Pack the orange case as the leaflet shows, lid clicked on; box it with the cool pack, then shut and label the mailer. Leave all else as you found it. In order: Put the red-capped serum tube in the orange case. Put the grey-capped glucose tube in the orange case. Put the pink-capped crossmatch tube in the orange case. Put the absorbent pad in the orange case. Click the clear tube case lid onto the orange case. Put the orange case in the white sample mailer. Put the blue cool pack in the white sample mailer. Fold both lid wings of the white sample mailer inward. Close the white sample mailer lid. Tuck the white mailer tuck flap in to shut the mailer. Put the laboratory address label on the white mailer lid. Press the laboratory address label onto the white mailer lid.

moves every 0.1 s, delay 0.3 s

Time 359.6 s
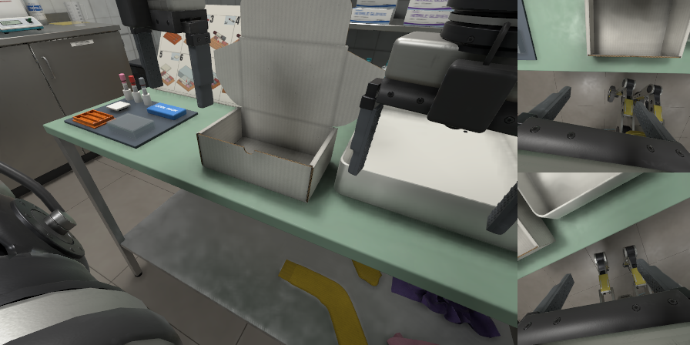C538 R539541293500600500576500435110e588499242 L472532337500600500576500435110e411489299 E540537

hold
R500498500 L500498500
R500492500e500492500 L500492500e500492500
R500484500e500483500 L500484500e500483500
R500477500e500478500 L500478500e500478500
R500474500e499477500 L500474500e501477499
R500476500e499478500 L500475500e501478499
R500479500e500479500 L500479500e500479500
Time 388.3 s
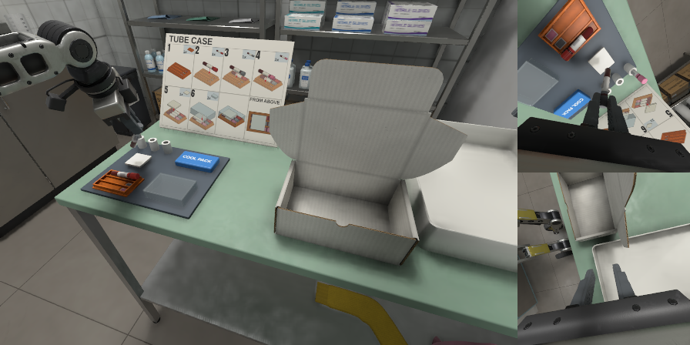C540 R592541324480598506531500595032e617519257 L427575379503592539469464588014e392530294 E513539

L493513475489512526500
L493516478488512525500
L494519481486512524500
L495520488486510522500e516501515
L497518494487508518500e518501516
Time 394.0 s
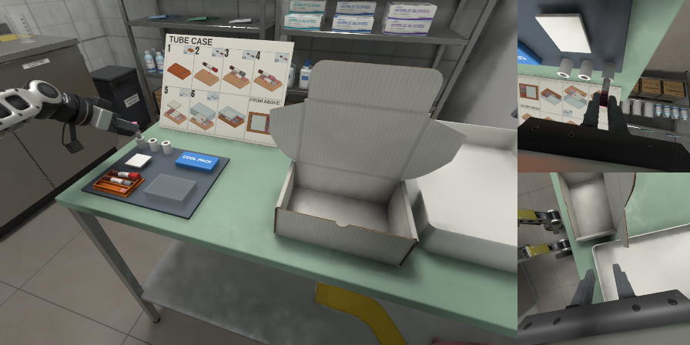C540 R592541324480598506531500595032e617519257 L413586403541564565416500554014e394543296 E513539

L500500500500500500505
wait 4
L500489500
L500478500
L500472500
L500474499499501501500
L497482492500503508500
L494490483500506516500
L493495473499509524500
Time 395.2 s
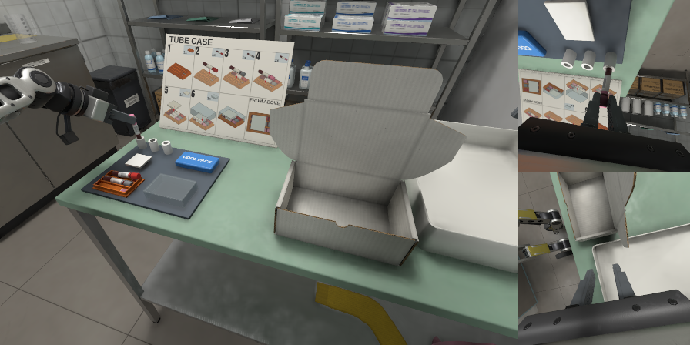C540 R592541324480598506531500595032e617519257 L413578403541564565416500554014e393540296 E513539

L495498467497512530500
L500503464496514532500
L505508465494516531500
L508512466492517531500
L510512466490517530500
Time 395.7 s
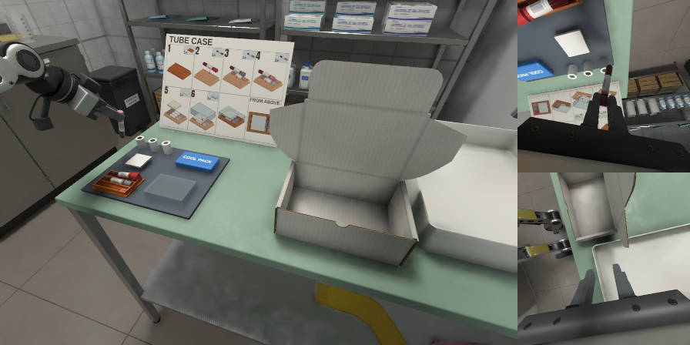C540 R592541324480598506531500595032e617519257 L410573393525576559428474564014e387534289 E513539

L510512465488517529500e503494503
L511512465486518528500e505492506
L511512465484518526500e508495511
L510512466482518525500
L509516469480518524500
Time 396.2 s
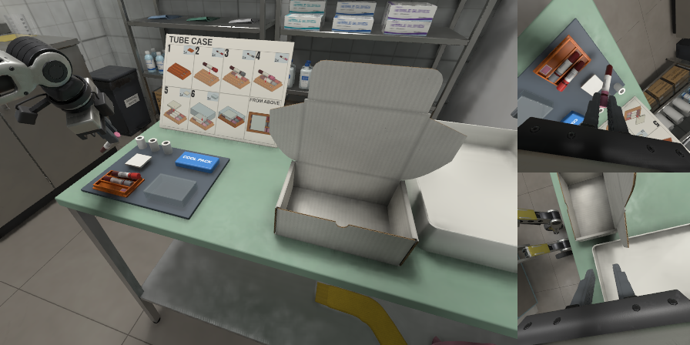C540 R592541324480598506531500595032e617519257 L414578374493590544472456585014e385532286 E513539

L507521473479518522500
L504522482481515518500
L501519491486511513500
L500511497492505507500
L500504500
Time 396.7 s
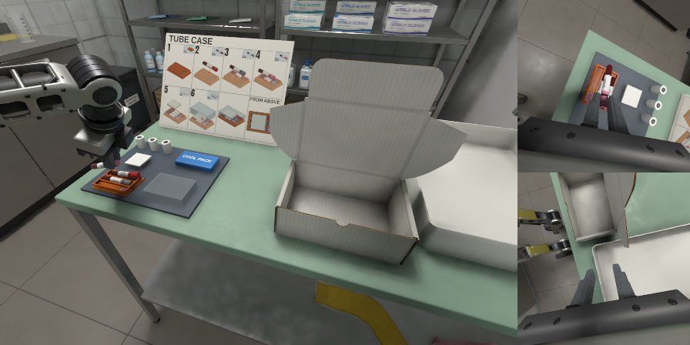C540 R592540324480598506531500595032e617519257 L418585357463590522519484597014e390530292 E513539

hold
hold
L500506500500501500500
L500511500
L500513500
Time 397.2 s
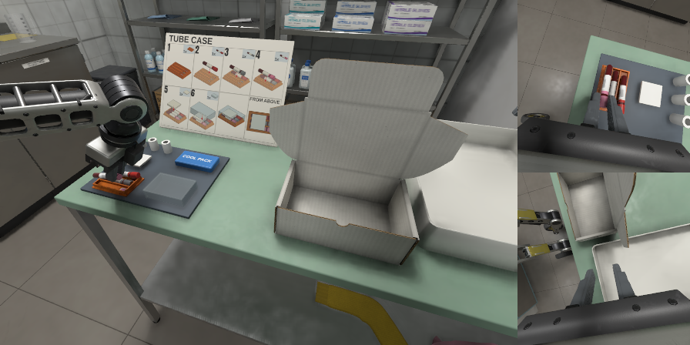C540 R592541324480598506531500595032e617519257 L419590355453587514529500596014e394531297 E513539

L500511500
L500507500
L500504500500500499510
L500501500500500499508
L500500500500500500500
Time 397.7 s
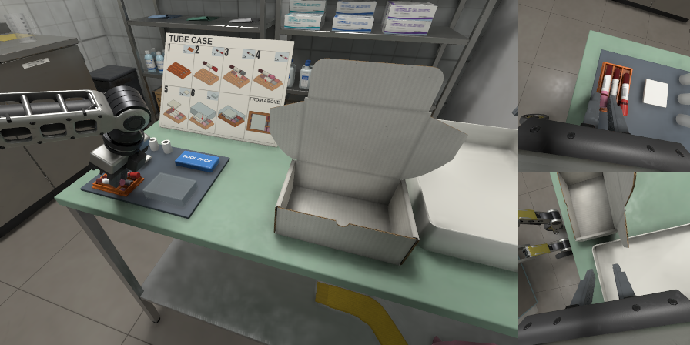C540 R592541324480598506531500595032e617519257 L419595355454587514530500595014e394533297 E513539

hold
hold
hold
L502486500
L503474502500500499515e500488499
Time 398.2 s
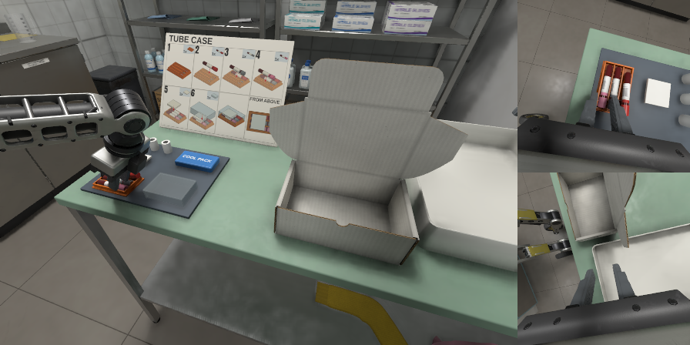C540 R592541324480598506531500595032e617519257 L419596355454588514530500595022e394533297 E513539

L502474515498500494500
L500483529496500488523
L499492539494500483500
L498499541494500482517
L498503539495500483500
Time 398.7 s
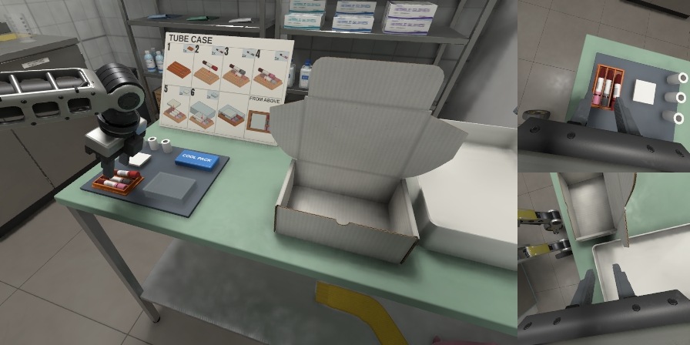C540 R592540324480598506531500595032e617519257 L419586359459590513530500595050e395529297 E513539

L498505534496500485500
L499508528497501486500
L500516518497501487500
L501519509497500490500
L501512504
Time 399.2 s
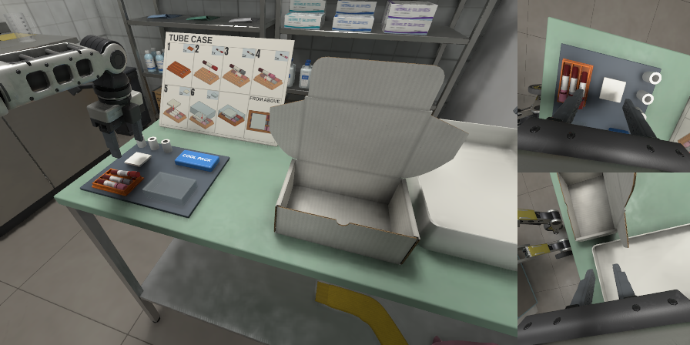C540 R592540324480598506531500595032e617519257 L419586379489599503530501595069e406530306 E513539

hold
hold
hold
L499507500
L499515500
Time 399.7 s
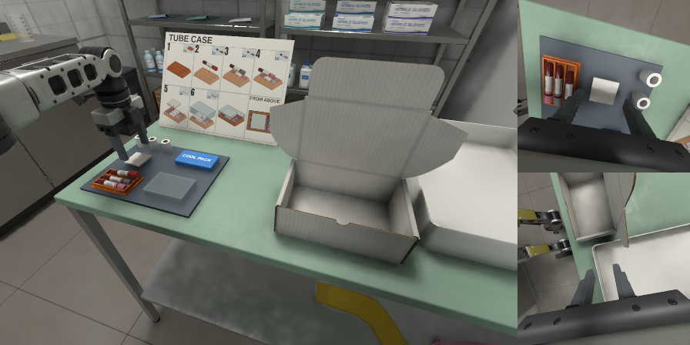C540 R592540324480598506531500595032e617519257 L419592383500600500530500595069e414535311 E513539

L499519500
L500518500
L500511500
hold
hold
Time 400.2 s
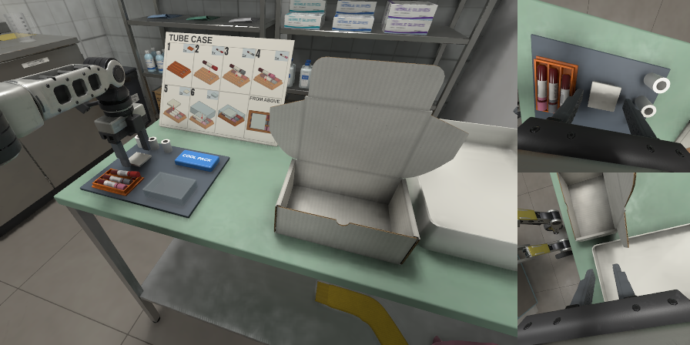C540 R592540324480598506531500595032e617519257 L419598383500600500530500595069e414537311 E513539

L500499500501500500477
hold
L500500500
hold
hold
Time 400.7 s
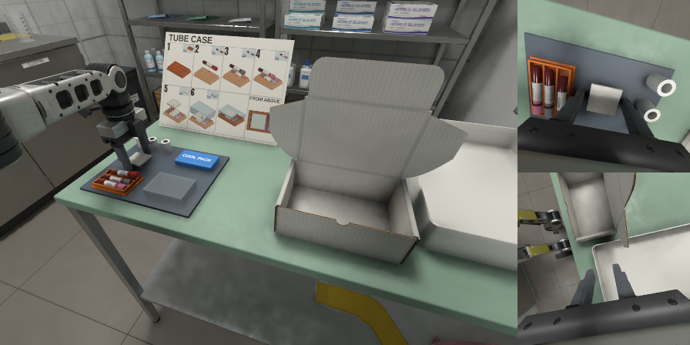C540 R592540324480598506531500595032e617519257 L419600383500600501530499595051e414538311 E513539

hold
L500490500
L499479498e496487500
L496473489
L491476476
L486484463
L483493456
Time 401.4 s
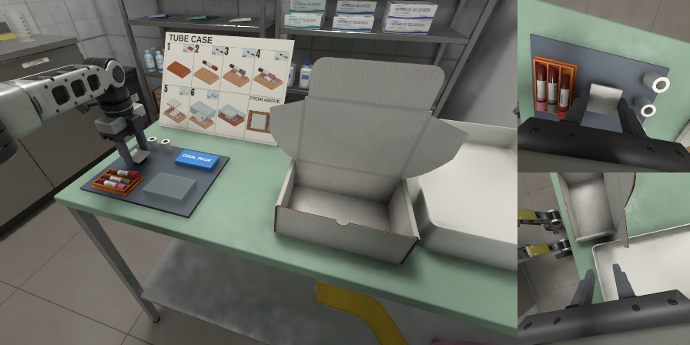C540 R592541324480598506531500595032e617519257 L419596383500600501530499595049e413537310 E513540

L486506463499499500500
L492516476
L497514489
hold
hold
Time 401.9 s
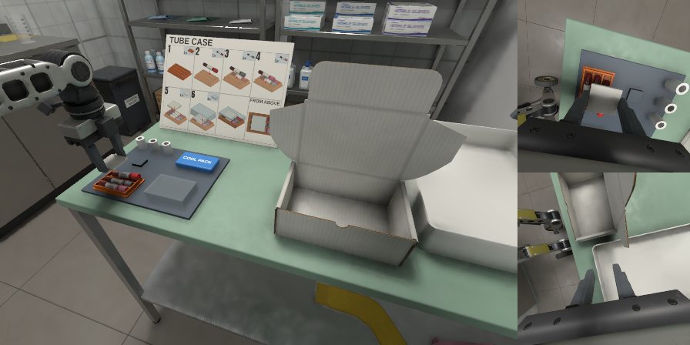C540 R592542324480598506531500595032e617520257 L412591365500600501530499595049e393534296 E513539

hold
L512499501498500495500
L525497502496501489500
L533496502495501485500e508499510
L537495502495500484500
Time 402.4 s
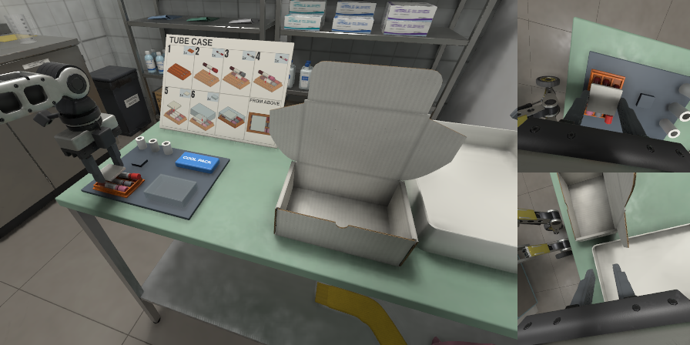C540 R592542324480598506531500595032e617520257 L412594362500600500529500596049e391535293 E513539

L538494502495500483500
L536495502495500484500
L525503501497500489500
L514510501499500494500
L505513501
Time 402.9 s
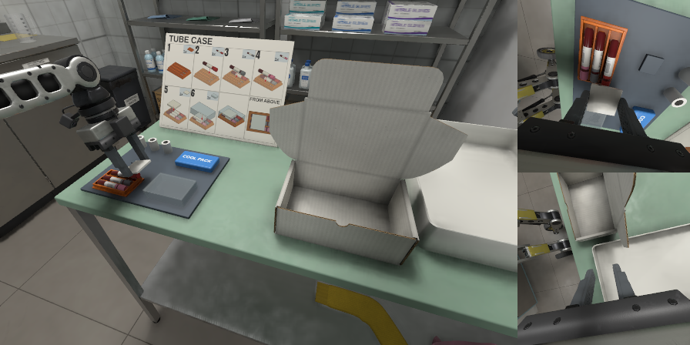C540 R592541324480598506531500595032e617519257 L430591363528595491530500595049e396535298 E513539

L500511501500500499500
L497507500
L496503501
L495500502
L495500502
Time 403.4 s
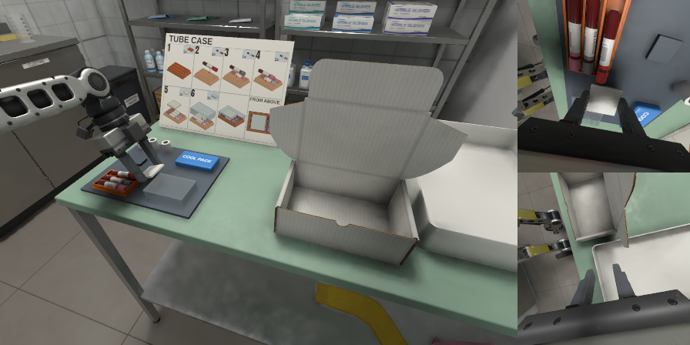C540 R592541324480598506531500595032e617519257 L435596364536593489530500595049e398538300 E513539

L495500502
L495500501
hold
L499499500500500501500
L500494500501500504500
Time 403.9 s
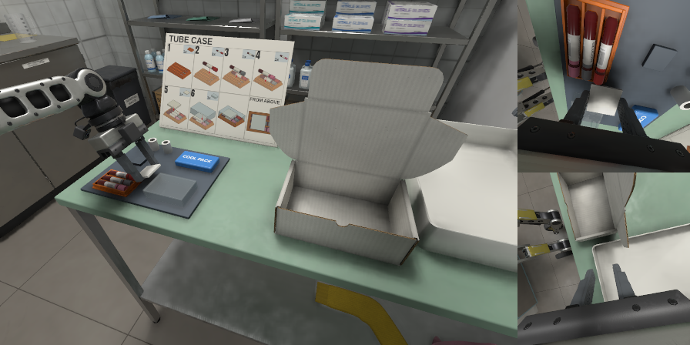C540 R592541324480598506531500595032e617519257 L433596365536593489530500595049e398539301 E513539

L499489500503500508500
L488488498504500512500
L476492497504500514500
L466499496504500515500
L462504495504500515500e488494489
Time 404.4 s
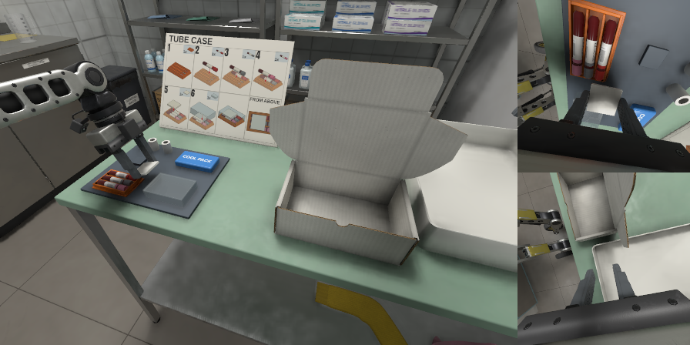C540 R592541324480598506531500595032e617519257 L432593365528596491531499595049e398537300 E513539

L466505496504500513500e488496489
L473504497503500510500e492498491
L484503498e496500495
L495500500501500502500e499500498
Le501499499
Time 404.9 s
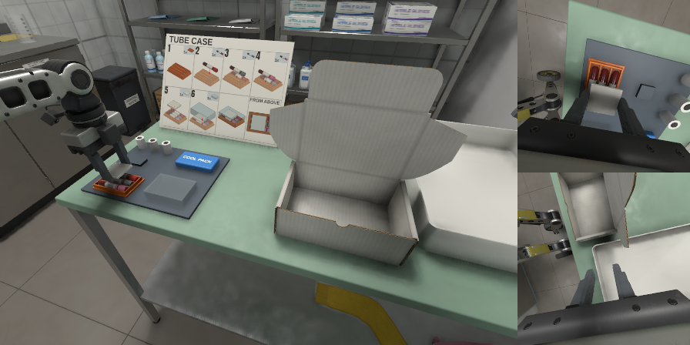C540 R592541324480598506531500595032e617519257 L414593363503600499530500595049e392534295 E513539

hold
L500500500
L500501500
L500505500
L500508500
L500510500
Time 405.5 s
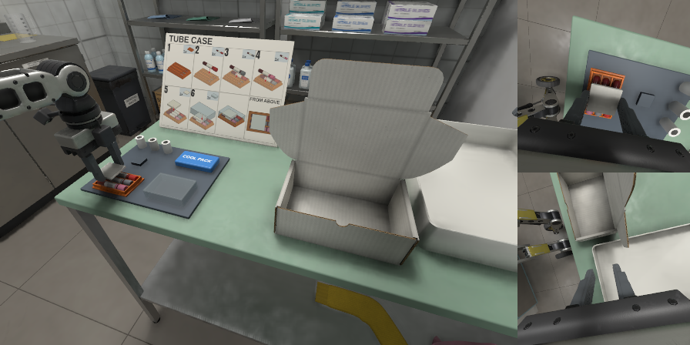C540 R592541324480598506531500595032e617519257 L412594362500600500530500595049e391534293 E513539

L500509500
L500506500
L500503500500500500510
hold
hold
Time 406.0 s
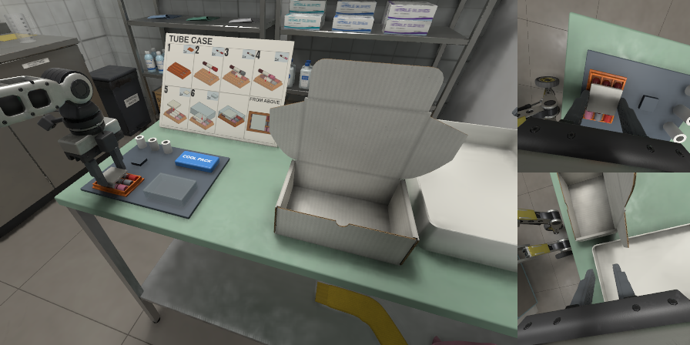C540 R592541324480598506531500595032e617519257 L412597362500600500530500595049e391535294 E513539

hold
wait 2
L502485499
L507472498500500500509
L524473494
L542484489499500500509
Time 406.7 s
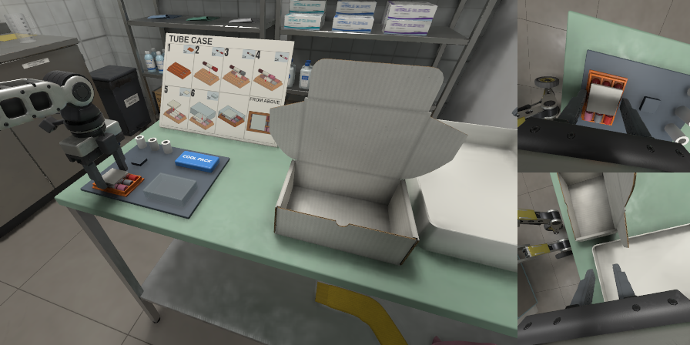C540 R592541324480598506531500595032e617519257 L412598362500600500530500595059e391535294 E513539

L551491487
L552494487500500500508e510494510
L553495487
L550498487
L537509490
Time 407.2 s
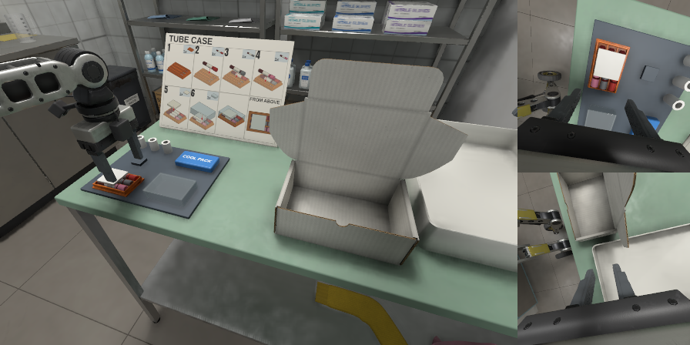C540 R592541324480598506531500595032e617519257 L427588358500600500530500595077e392533295 E513539

L523519494
L510516497
L503506499500501499503
hold
L500500500500500500500
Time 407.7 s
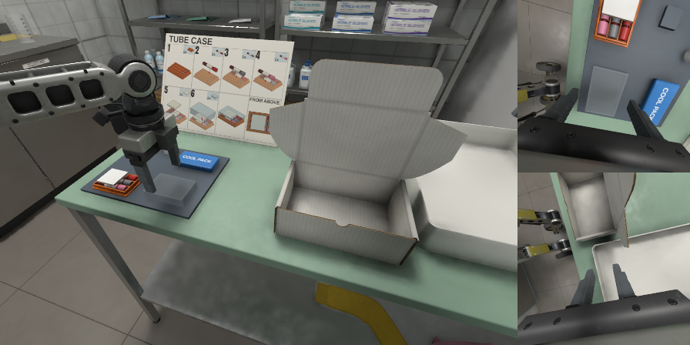C540 R592541324480598506531500595032e617519257 L449591353500600500530500595085e399533301 E513539

hold
hold
hold
L499507503
L498515504
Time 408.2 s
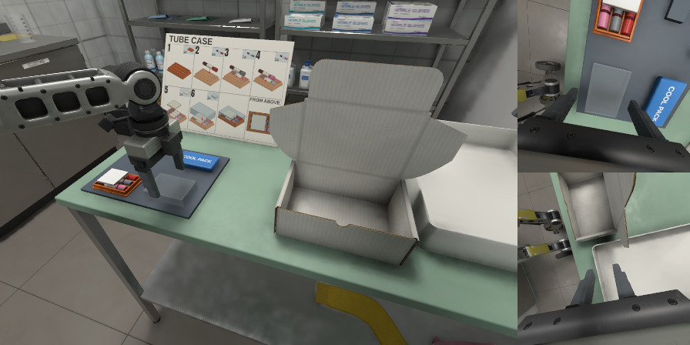C540 R592541324480598506531500595032e617519257 L450592352500600500531500595088e399533301 E513539

L499520503
L500519501
L500511500
hold
L500500500
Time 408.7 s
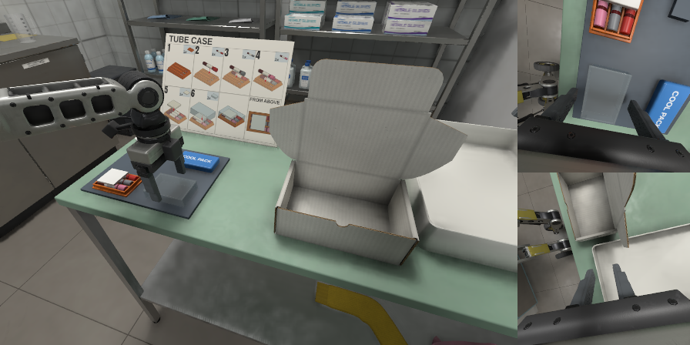C540 R592541324480598506531500595032e617519257 L449597354500600500531500595088e400535302 E513539

L500500500500500500460
L500500500500500500460
L500500500500500500460
L500500500500500500490
L500500500500500500490
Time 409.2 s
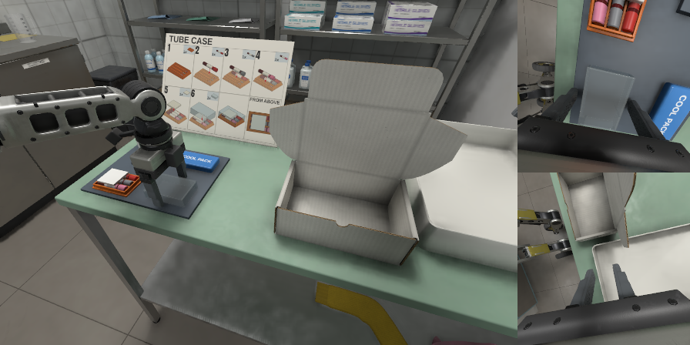C540 R592541324480598506531500595032e617519257 L449600354500600500531500595077e400536302 E513539

L500500500500500500490
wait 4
L500493500
L499485500
Re500501500 L497475501e498488498
L491471502
L475476506
L459487510
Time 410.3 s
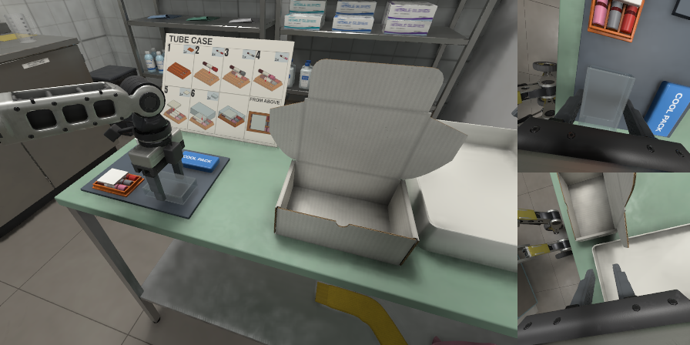C540 R592541324480598506531500595032e617519257 L449597354500600500531500595066e399535302 E513539

L450495511
L448499511
L448502512
L452505512
L468511508
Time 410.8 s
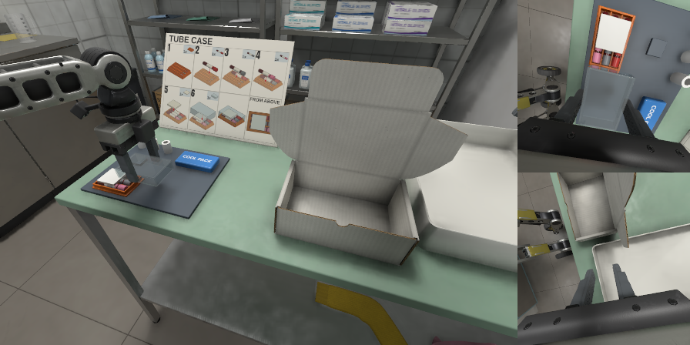C540 R592541324480598506531500595032e617519257 L434587357500600500531500595066e394532297 E513539

L485515503
L496511501
hold
hold
hold
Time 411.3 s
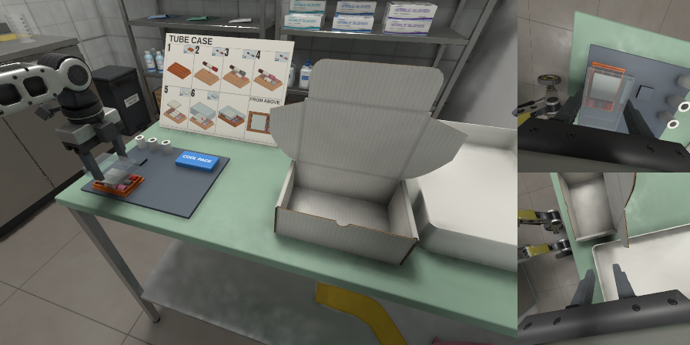C540 R592541324480598506531500595032e617519257 L414592362500600500531500595066e391534294 E513539

L501505499e499498500
L502509498500499500500e499500500
L501511498e499502499
L500510499e499502499
L500508500
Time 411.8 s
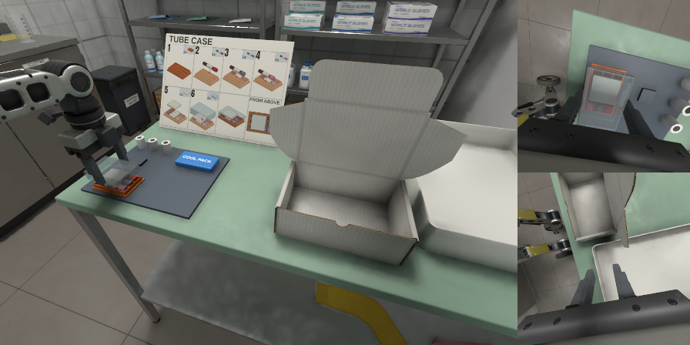C540 R592541324480598506531500595032e617520257 L414594362500600500531500595066e391535294 E513539

L500506501
L501505500
hold
hold
L500499500
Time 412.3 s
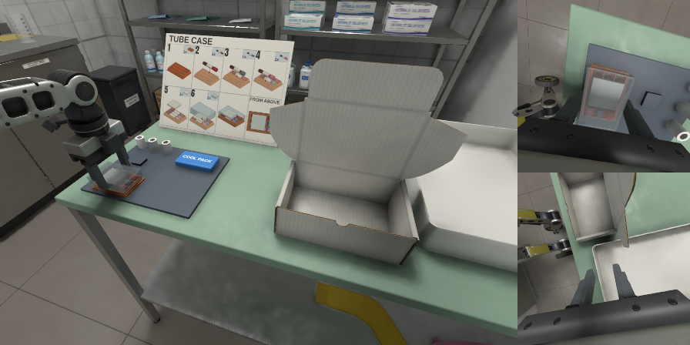C540 R592541324480598506531500595032e617519257 L414598362500600500530500595066e391535294 E513539

hold
L500503500
L500506500
L500508500
L500512500
hold
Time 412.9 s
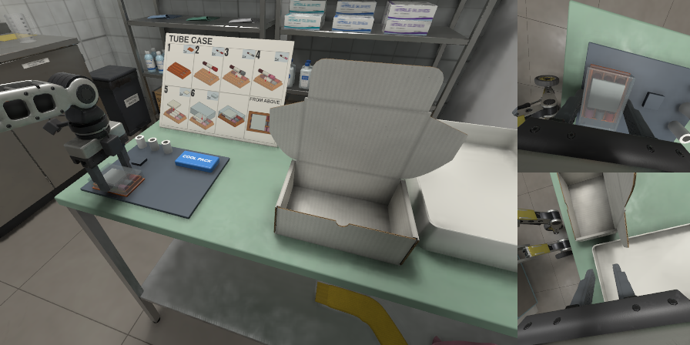C540 R592541324480598506531500595032e617519257 L414599362500600500530500595066e391535294 E513539

hold
L500506500
L500501500
L500495500
L500489500
L500485500
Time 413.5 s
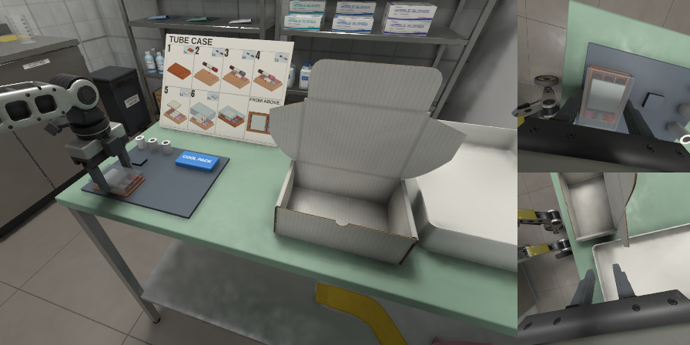C540 R592541324480598507531500595032e617519257 L414599362500600500530500596066e391535294 E513539

L500486500
L500491500
hold
L500499500
hold
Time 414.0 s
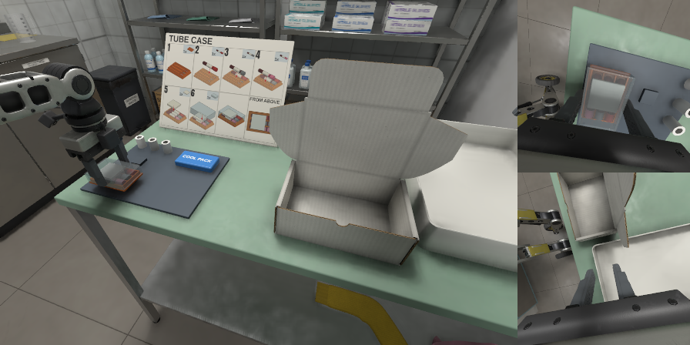C540 R592541324480598506531500595032e617519257 L414594362500600500530500595066e391534293 E513539

L500498500500501500500
L501489500500506500500
L504477499500512500500
L517470497500519500500
L532469494500525500500
L545478492500528500500e509490509
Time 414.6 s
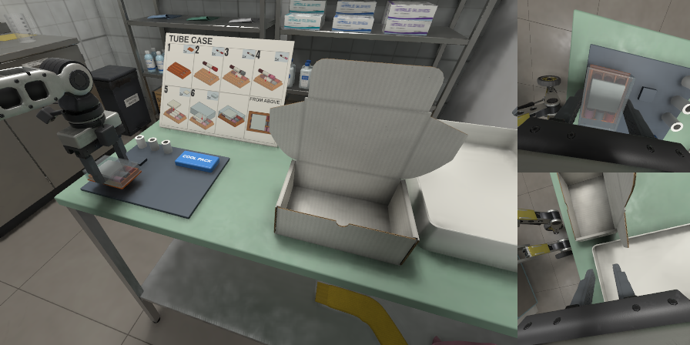C540 R592541324480598506531500595032e617519257 L414592361500600500533500594066e391533293 E513539

L551489491500528500500e512492512
L554496491500528500500e516497516
L555497491499528500500e519497517
L554497491499528499500e522495518
Re500498499 L554496491500527499500
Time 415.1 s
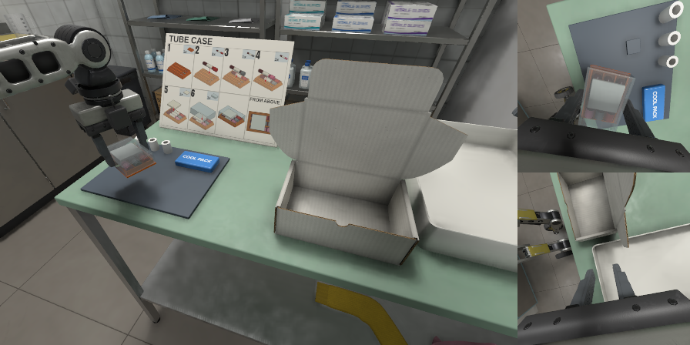C540 R592541324480598506531500595032e617519257 L432579358500600500571500571066e394529297 E513539

L554496491500527500500
L554496490500528500500
L554497490500528500500
L554496491500528499500
L554497491500528499500
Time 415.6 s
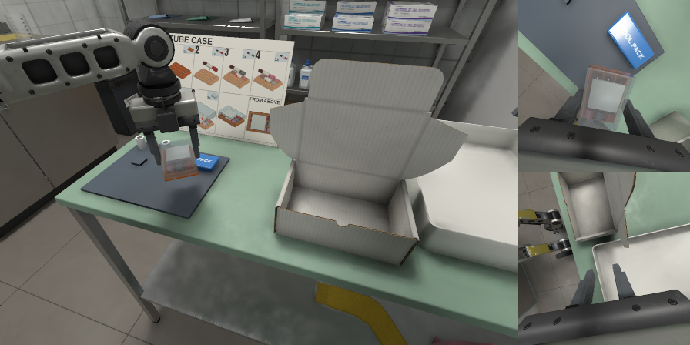C540 R592541324480598506531500595032e617519257 L461578353500600500596500527066e407527306 E513539

L554498490500526500500
L554498490500517500500
L554498490500507500500e545496509
L554499489e546495506
L554499489e547498503
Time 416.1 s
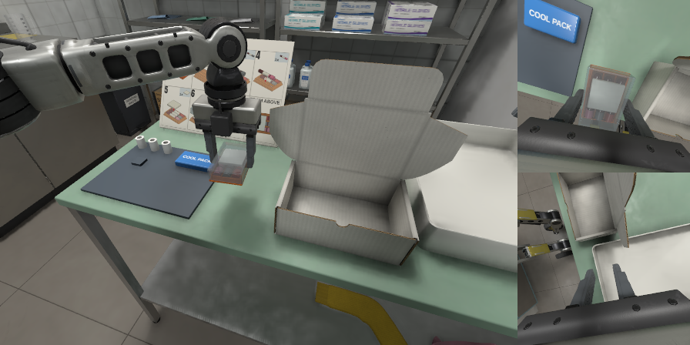C540 R592541324480598506531500595032e617519257 L490576348500600500597500475066e426527315 E513539

L554499489e546499499
L552500489e546499496
L543500491
L531500494
L516500497
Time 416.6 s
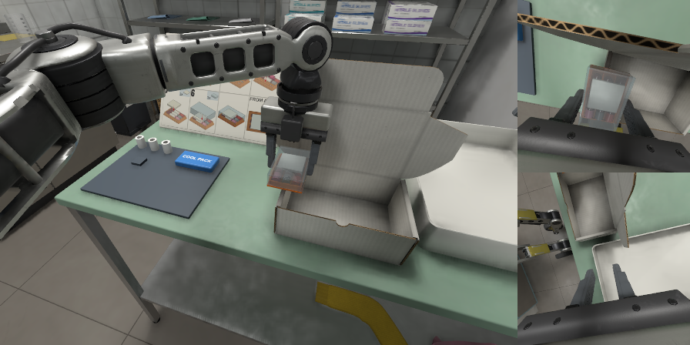C540 R592541324480598506531500595032e617519257 L519575342499600499595500469066e452525318 E513539

hold
L500499500
hold
L500500500
L500511501
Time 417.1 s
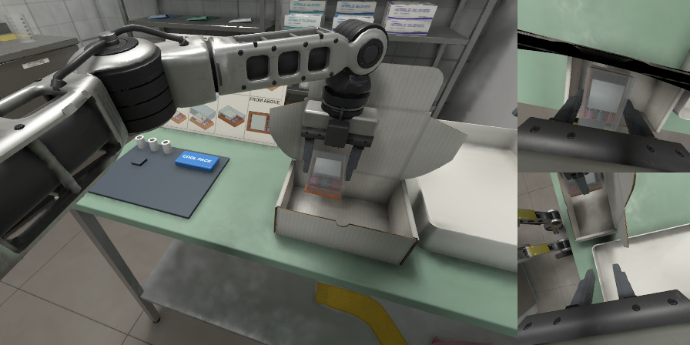C540 R592541324480598506531500595032e617519257 L533576339500600500595500469066e465525316 E513539

L499524501500501499500
L499534501
L499538500
L500537499e500517501
L500533500e502512500
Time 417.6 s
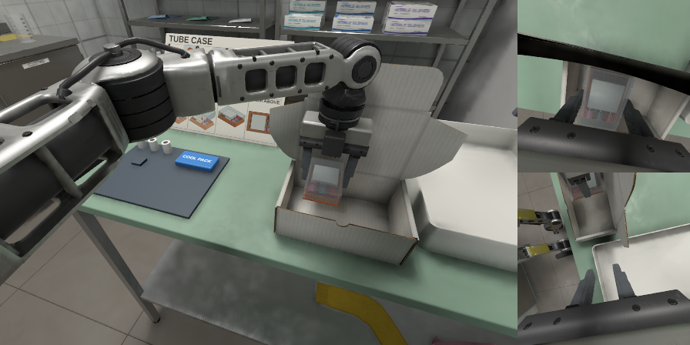C540 R592541324480598506531500595032e617519257 L533582339501600500595499469066e465528316 E513539

L500523500e502510500
L500514500
L500506500
L500503500501500500511
hold
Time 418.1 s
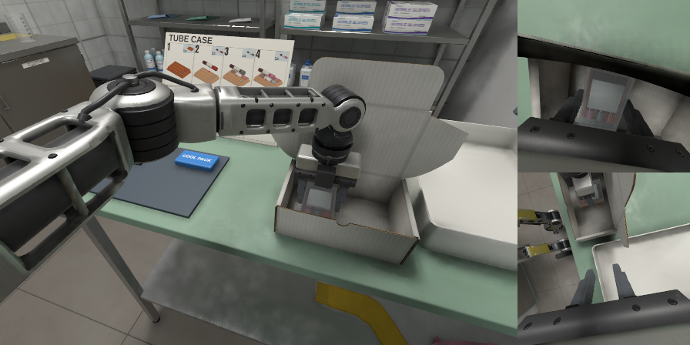C540 R592540324480598506531500595032e617518257 L533598339501600500595499469066e465535317 E513539

hold
hold
L500491500
L500479499
L499463498
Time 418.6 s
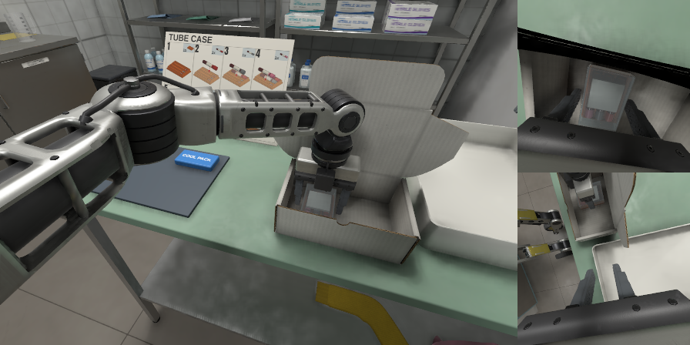C540 R592540324480598506531500595032e617518257 L533599339501600501595500469077e464536317 E513539

L496454498
L482457501
L467469504e468482504
L455484506e457488504
L449494507499500500503
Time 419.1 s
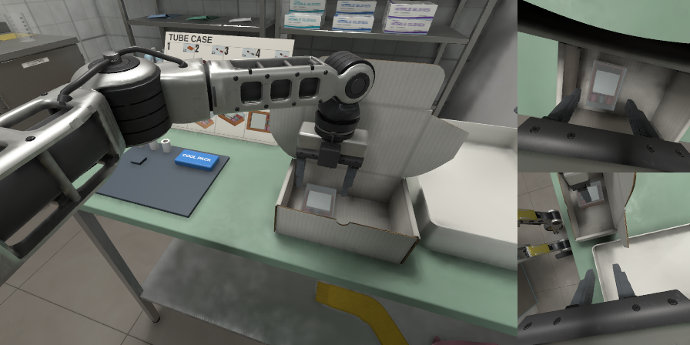C540 R592540324480598506531500595032e616518257 L531583339501600501595499468077e463530317 E513539

L446499510
L447500513499498501500
L450502519500487501500
L453505525500475500500e467502493
L456507531500466500500e476501494
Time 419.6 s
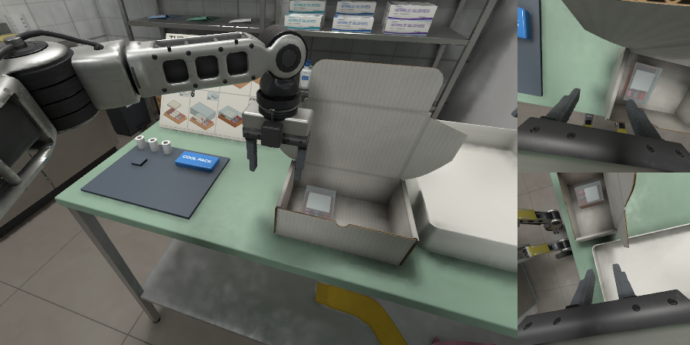C540 R592541324480598506531500595032e617519257 L506578343501600500595499469080e440527318 E513539

L460508536500461500500e485503496
L462509538500459501500e491504497
L462509539500458501500e498504500
L462509539500458500500e501503501
L463510538500459500500
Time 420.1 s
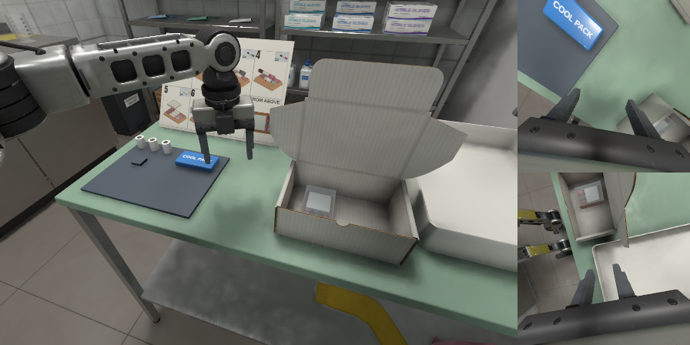C540 R592541324480598506531500595032e617519257 L482581359501600500597499523080e425528315 E513539

L465515536501459500500
L470520532501461500500
L481522520500470500500
L493519508500481501500
L500511502501491501500
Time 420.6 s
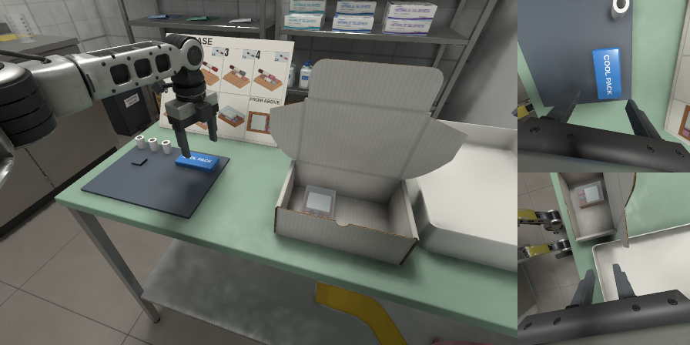C540 R592541324480598506531500595032e617519257 L463587379500600500553500585080e426531316 E513539

hold
hold
hold
L499507499
L498515498
